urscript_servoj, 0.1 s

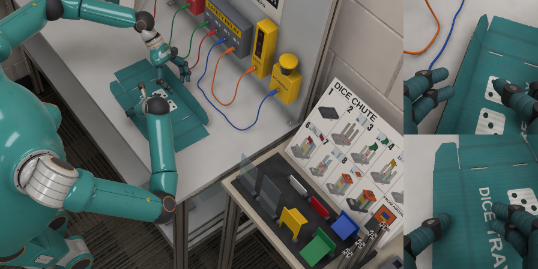R joints 58 33 -41 105 65 -67 68, 465 50 23, 13 67 -74, 99 -12 6, 48, tips 0 -34 145, 12 33 147, -12 30 146. L joints 87 49 -69 78 108 -51 52, 601 33 64, 13 -64 -76, -97 -25 4, 51, tips 0 37 145, 12 -35 147, -12 -27 143. Torso joints 441. Base. Camera -88 -1018 1527, 35 46 -81, 82 -58 3
servoj([1.0180, 0.5839, -0.7151, 1.8384, 1.1404, -1.1714, 1.1784]) # right
rq_move(157) # right
set_thumb([0.000, -0.034, 0.145]) # right
set_index([0.012, 0.033, 0.147]) # right
set_middle([-0.012, 0.030, 0.146]) # right
servoj([1.5236, 0.8568, -1.2015, 1.3550, 1.8933, -0.8866, 0.9003]) # left
rq_move(152) # left
set_thumb([0.000, 0.037, 0.145]) # left
set_index([0.012, -0.035, 0.147]) # left
set_middle([-0.012, -0.027, 0.143]) # left
set_torso([0.441])
set_base([0.000, 0.000, 0.0000])

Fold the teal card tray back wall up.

servoj([1.0178, 0.5713, -0.7242, 1.7881, 1.1668, -1.1767, 1.1571]) # right
rq_move(140) # right
set_thumb([0.000, -0.033, 0.145]) # right
set_index([0.012, 0.034, 0.147]) # right
set_middle([-0.012, 0.047, 0.150]) # right
servoj([1.5251, 0.7894, -1.1840, 1.2236, 1.9311, -0.9412, 0.8236]) # left
rq_move(185) # left
set_index([0.012, -0.036, 0.146]) # left
set_middle([-0.012, -0.015, 0.142]) # left
set_torso([0.439])
set_base([0.000, 0.000, -0.0002])
